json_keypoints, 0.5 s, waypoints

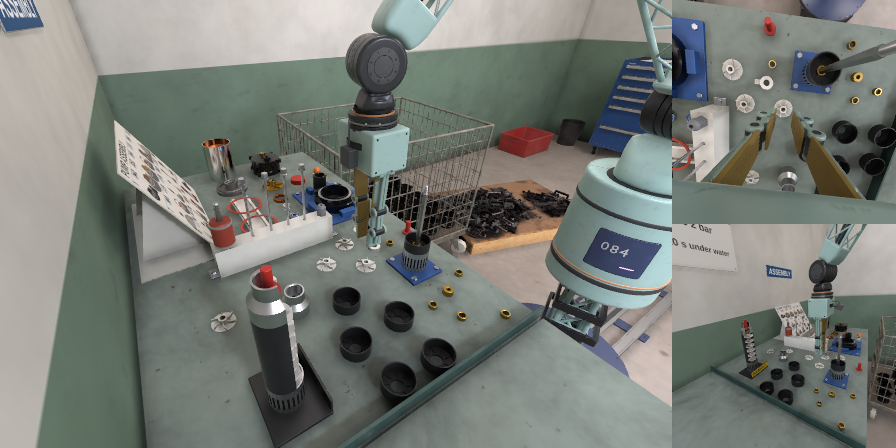R 621 -478 103, -1 1 -100, 36 93 1, 31. Base. Camera 1116 -163 508, -64 -53 -55, -63 78 -1
{"arm": {"points": [622.1, -479.5, 223.1, 611.6, -502.1, 102.9, 629.9, -454.5, 103.2]}, "base": [0.0, 0.0, 0.000]}

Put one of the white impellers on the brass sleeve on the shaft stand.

{"arm": {"points": [620.8, -479.0, 152.2, 612.2, -502.7, 32.3, 629.1, -455.6, 32.2]}, "base": [-0.1, 0.1, 0.000]}
